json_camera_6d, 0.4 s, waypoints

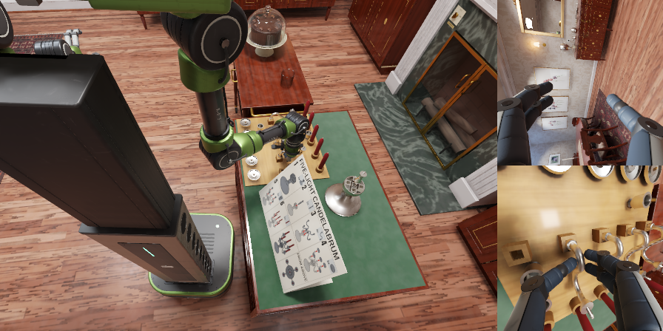R 170 -65 1175, -8 11 99, -11 -99 10, 10, tips 0 -13 146, 12 14 147, -12 13 147. L -624 -447 952, -22 -72 66, 1 67 74, 80, tips 0 49 146, 12 -48 147, -12 -48 147. Base. Camera 1817, 2 -53 -85
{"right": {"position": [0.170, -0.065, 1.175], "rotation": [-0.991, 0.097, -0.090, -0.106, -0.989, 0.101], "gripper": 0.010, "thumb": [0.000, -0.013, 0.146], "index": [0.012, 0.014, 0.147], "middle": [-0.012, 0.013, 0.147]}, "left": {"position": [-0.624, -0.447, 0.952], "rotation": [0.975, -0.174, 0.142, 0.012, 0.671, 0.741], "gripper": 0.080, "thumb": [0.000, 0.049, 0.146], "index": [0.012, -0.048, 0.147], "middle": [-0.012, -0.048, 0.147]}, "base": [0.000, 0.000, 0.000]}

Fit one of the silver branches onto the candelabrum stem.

{"right": {"position": [0.170, -0.065, 1.174], "rotation": [-0.991, 0.097, -0.089, -0.106, -0.989, 0.101], "gripper": 0.000, "thumb": [0.000, -0.002, 0.141], "index": [0.012, 0.006, 0.144], "middle": [-0.012, 0.004, 0.144]}, "left": {"position": [-0.624, -0.447, 0.952], "rotation": [0.975, -0.174, 0.141, 0.013, 0.671, 0.741], "gripper": 0.080, "thumb": [0.000, 0.049, 0.146], "index": [0.012, -0.048, 0.146], "middle": [-0.012, -0.048, 0.146]}, "base": [0.000, 0.000, 0.000]}
